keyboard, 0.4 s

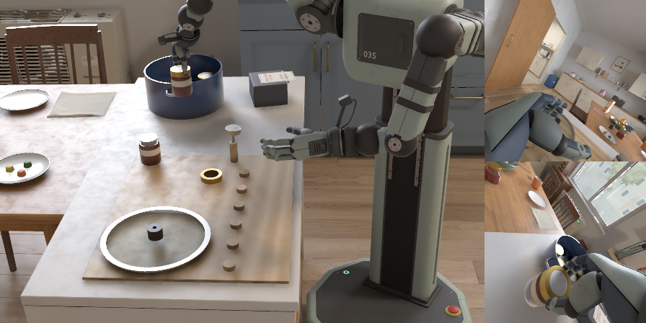R -209 771 1916, -1 100 -2, -33 1 94, 49, tips 11 10 104, 20 73 105, 5 71 105, -8 36 47. L 46 739 1410, -71 14 69, 70 1 72, 71, tips 13 2 104, 18 -81 105, 3 -81 105, -11 -82 102. Base. Camera 1792, -2 49 87, 100 5 0

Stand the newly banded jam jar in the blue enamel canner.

R> a34 r2 w115 e10 x15 thumb 1 0 0
